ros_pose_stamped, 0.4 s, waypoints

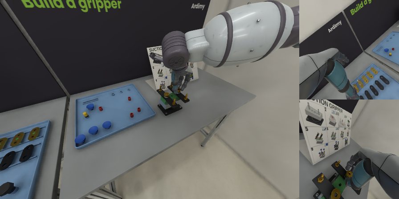R 623 -283 129, 2 -4 -100, 49 -87 4, 25, tips 20 35 153, 35 80 154, 8 80 155. L 506 548 357, 0 0 -100, -100 0 0, 119, tips 21 14 152, 30 -130 154, 6 -130 154. Base. Head -15 42. Camera 238 -21 442, 72 -19 -67, -26 -97 0
right_pose: {position: {x: 0.6234, y: -0.2828, z: 0.1290}, orientation: {x: 0.967, y: 0.256, z: 0.003, w: 0.020}}
right_gripper: {position: 0.0250}
right_thumb: {thumb_x: 0.0197, thumb_y: 0.0346, thumb_z: 0.1531}
right_index: {index_x: 0.0345, index_y: 0.0797, index_z: 0.1541}
right_middle: {middle_x: 0.0084, middle_y: 0.0804, middle_z: 0.1545}
left_pose: {position: {x: 0.5056, y: 0.5480, z: 0.3568}, orientation: {x: -0.707, y: 0.707, z: -0.002, w: 0.000}}
left_gripper: {position: 0.1190}
left_thumb: {thumb_x: 0.0214, thumb_y: 0.0135, thumb_z: 0.1519}
left_index: {index_x: 0.0299, index_y: -0.1296, index_z: 0.1536}
left_middle: {middle_x: 0.0057, middle_y: -0.1301, middle_z: 0.1545}
base: {forward: 0.0000, left: 0.0000, turn_left: 0.000}
head: {pan: -0.260, tilt: 0.728}

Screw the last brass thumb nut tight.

right_pose: {position: {x: 0.6208, y: -0.2847, z: 0.1287}, orientation: {x: 0.789, y: 0.614, z: 0.015, w: 0.018}}
right_gripper: {position: 0.0300}
right_thumb: {thumb_x: 0.0207, thumb_y: 0.0328, thumb_z: 0.1531}
right_index: {index_x: 0.0333, index_y: 0.0833, index_z: 0.1541}
right_middle: {middle_x: 0.0084, middle_y: 0.0828, middle_z: 0.1546}
left_pose: {position: {x: 0.5049, y: 0.5470, z: 0.3576}, orientation: {x: -0.707, y: 0.707, z: 0.000, w: 0.000}}
base: {forward: -0.0001, left: -0.0002, turn_left: 0.000}
head: {pan: -0.258, tilt: 0.727}
